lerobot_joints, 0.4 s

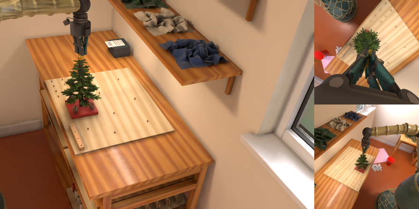R joints 149 1 41 80 -22 -77 90, 729 96 1187, 0 0 -100, 74 67 0, 5. Torso joints 515. Camera 700 -1456 2084, 21 77 -61, 98 -18 12
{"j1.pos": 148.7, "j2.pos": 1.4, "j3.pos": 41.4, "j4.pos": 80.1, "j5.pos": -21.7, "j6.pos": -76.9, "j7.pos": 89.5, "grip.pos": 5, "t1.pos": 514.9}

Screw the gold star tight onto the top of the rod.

{"j1.pos": 153.9, "j2.pos": -6.1, "j3.pos": 30.2, "j4.pos": 80.2, "j5.pos": -8.3, "j6.pos": -74.3, "j7.pos": 128.5, "grip.pos": 0, "t1.pos": 514.5}
